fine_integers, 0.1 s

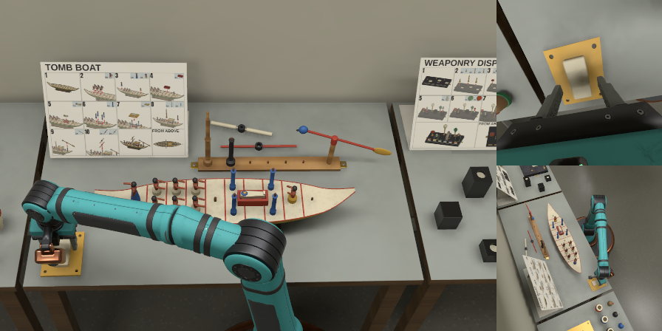R 403 555 52, 0 0 -100, -16 -99 0, 66. Camera -588 331 1696, 57 -17 -81, -22 -97 5
40260,55519,5176,31288,-2535,57,6576

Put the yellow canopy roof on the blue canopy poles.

40450,55589,3380,31286,-2537,55,6576
